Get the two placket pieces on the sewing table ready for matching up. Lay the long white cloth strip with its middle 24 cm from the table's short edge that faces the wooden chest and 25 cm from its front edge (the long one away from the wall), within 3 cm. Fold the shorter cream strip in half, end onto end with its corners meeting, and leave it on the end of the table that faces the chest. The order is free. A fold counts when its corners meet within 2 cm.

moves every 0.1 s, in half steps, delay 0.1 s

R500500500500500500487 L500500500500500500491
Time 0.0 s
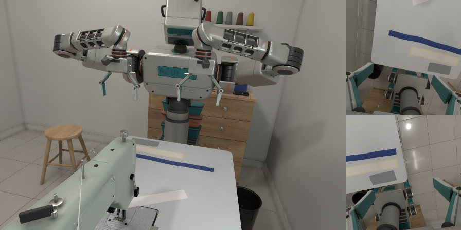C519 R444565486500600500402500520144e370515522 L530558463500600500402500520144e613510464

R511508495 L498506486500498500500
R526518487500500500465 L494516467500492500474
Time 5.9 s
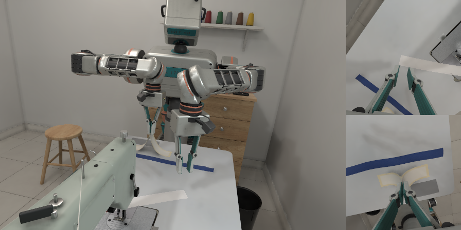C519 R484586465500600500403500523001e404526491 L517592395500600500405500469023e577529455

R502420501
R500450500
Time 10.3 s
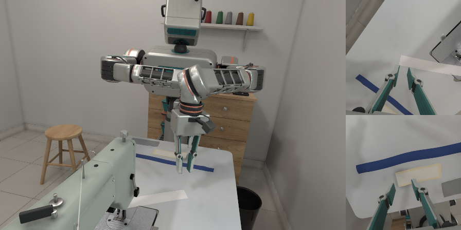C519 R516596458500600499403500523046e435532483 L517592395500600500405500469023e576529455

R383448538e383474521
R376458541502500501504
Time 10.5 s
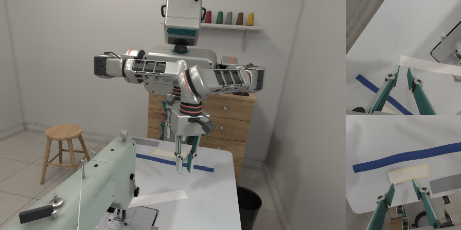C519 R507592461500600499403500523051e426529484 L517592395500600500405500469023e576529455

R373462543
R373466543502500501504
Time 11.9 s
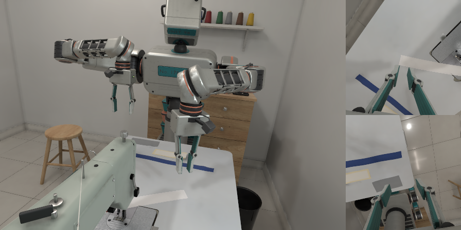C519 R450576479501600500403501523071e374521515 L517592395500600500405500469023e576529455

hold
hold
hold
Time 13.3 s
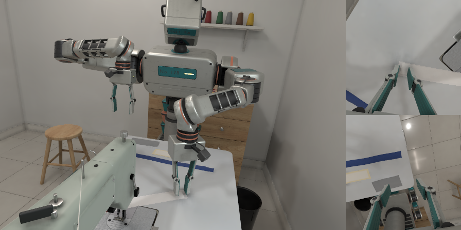C519 R450576479500600500403500523071e374521515 L517613395500600500405500470023e575541455

hold
R498502499
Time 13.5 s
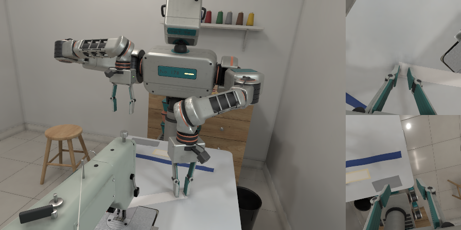C519 R450576480500600500403500523071e374521515 L517613395500600500405500470023e575541455

hold
hold
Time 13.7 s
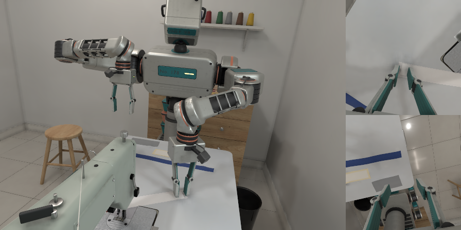C519 R450576480500600500403500523071e374521515 L517613395500600500405500470023e576541455

hold
L500510500501500498495
L500512500501500498490
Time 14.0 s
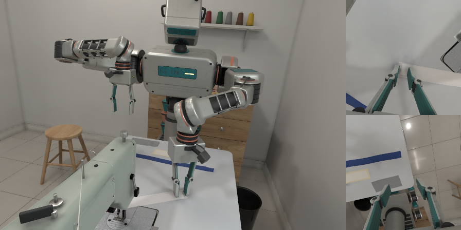C519 R450576480500600500403500523071e374521515 L517613395500600500405500470023e575541455

hold
L502512501500500500494
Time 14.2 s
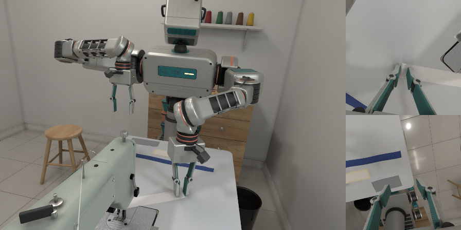C519 R450576480500600500403500523071e374521515 L516614394500600500405500470013e575541455

L503514500500500500493
L503512500500500500495
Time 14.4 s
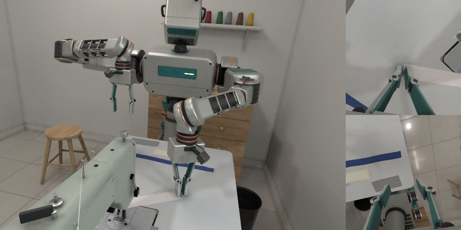C519 R450576480500600500403500523071e374521515 L516614394499600500405499470002e575541455

hold
hold
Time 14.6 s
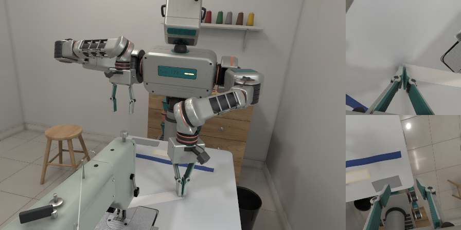C519 R450576480500600500403500523071e374521515 L516614394499600500405499470001e576542455

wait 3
L503510502
L503498502
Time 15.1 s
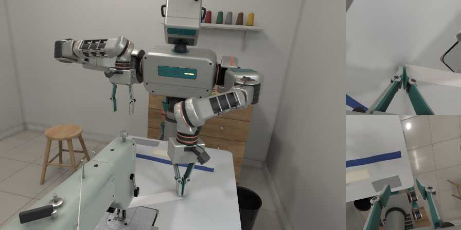C519 R450576480500600500403500523071e374521515 L516614394499600500405499470001e576542455

L504482505
L503456507
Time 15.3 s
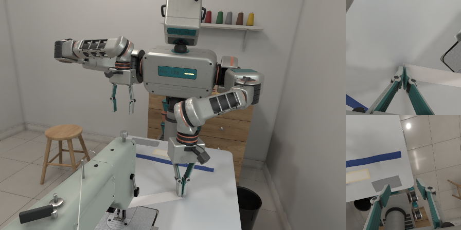C519 R450576479500600500403500523071e374521515 L517614395499600500405499470001e576541454

L501430508
L502424511
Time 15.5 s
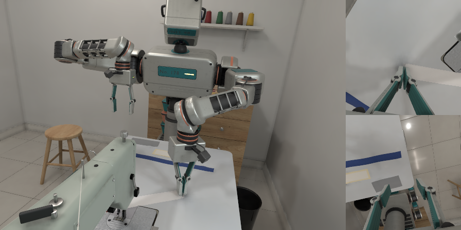C519 R450576479500600500403500523071e374521515 L517608395500600500405499470001e578538454

L501436508501500498500e506468502
L501460506
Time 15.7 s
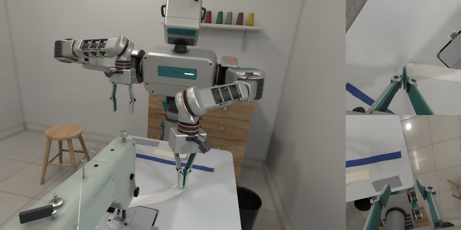C519 R450575480500600500403500523071e374521515 L517603396500600499405499470001e578535454

hold
hold
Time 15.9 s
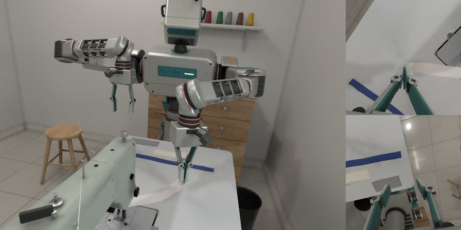C519 R450576479500600500403500523071e374521515 L517600396500600500405500470001e578534454

hold
hold
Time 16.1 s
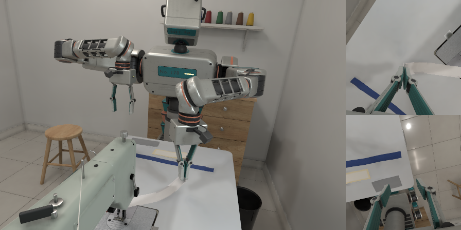C519 R450576479500600500403500523071e374521515 L517599397500600500405500470001e578533454

hold
hold
L493480510499504504500
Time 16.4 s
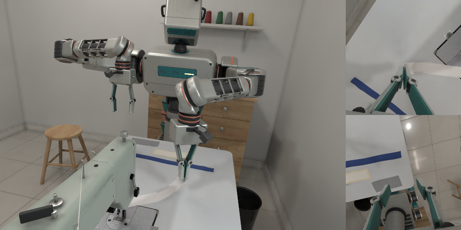C519 R450576479500600500403500523071e374521515 L517600396500600500405500470001e578533454

L485456521499506509500
L478424536498510513500
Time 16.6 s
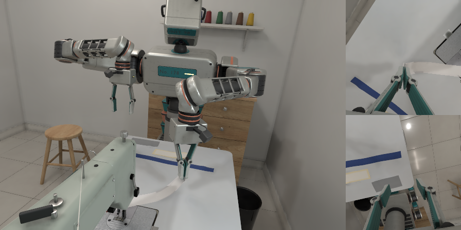C519 R450576479500600500403500523071e374521515 L516597398498600499404498471001e580532454

L471402545499512516500
L466388552497516518500
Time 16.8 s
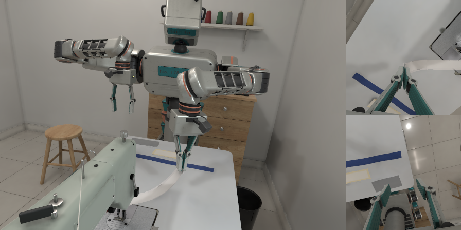C519 R450576479500600500403500523071e374521515 L514589401494600498404494474001e583529455

L462382554499516519500
L461380556498518520500
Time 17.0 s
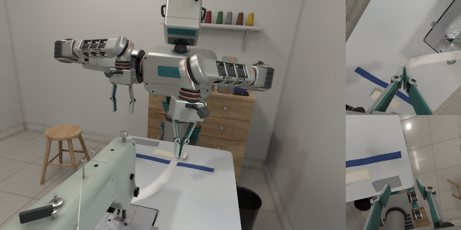C519 R450576479500600500403500523071e374521515 L511579405489599498403488479001e586524455

L460380557498518520500
L457380558498518520500e516464509
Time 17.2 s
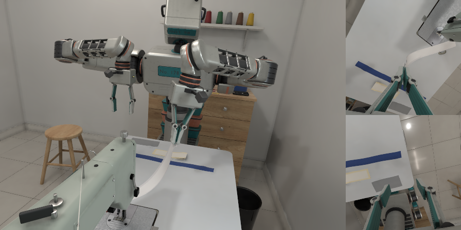C519 R450576479500600500403500523071e374521515 L507569410483598498403483484001e589520456

L453382557498516520500
L447386555498516520500
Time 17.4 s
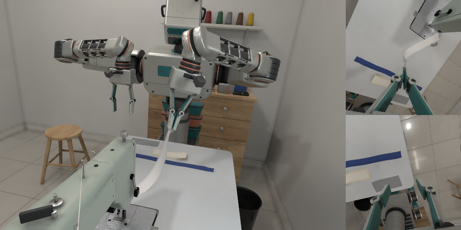C519 R450576479500600500403500523071e374521515 L504559415477597498403477489001e589518457

L441386554498518523500
L435390552500520524500
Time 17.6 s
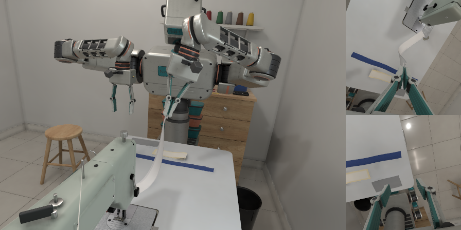C519 R450576479500600500403500523071e374521515 L499550419471596498404471493001e589514458

L431392550502520526500
L425398548503520527500
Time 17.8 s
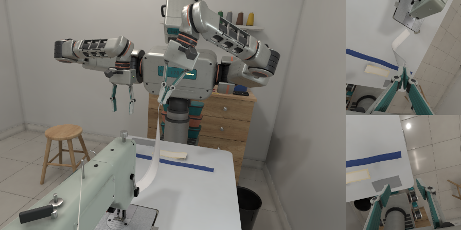C519 R450576479500600500403500523071e374521515 L493541423464593500407464499001e586511458

L420400549502520528500
L415404548502518528500
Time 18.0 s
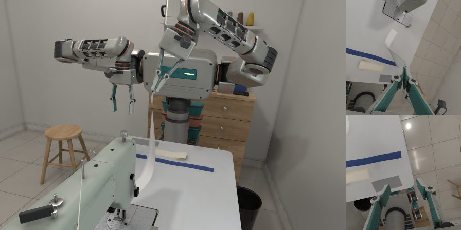C519 R450576479500600500403500523071e374521515 L487532427458590503410457504001e583509459

L411408547502518528500
L403416544502520528500
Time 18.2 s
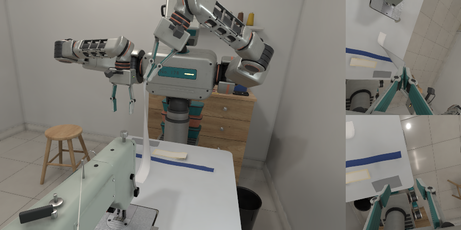C519 R450576479500600500403500523071e374521515 L480525431451587506413451508001e579507460

R500500500 L394428543502520528500
L385444542502514528500
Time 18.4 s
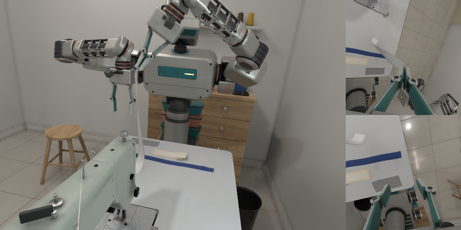C519 R450576479500600500403500523071e374521515 L471518435445583510418444513001e573506461

L378458539503508527500
L370476536504502525500e416522512
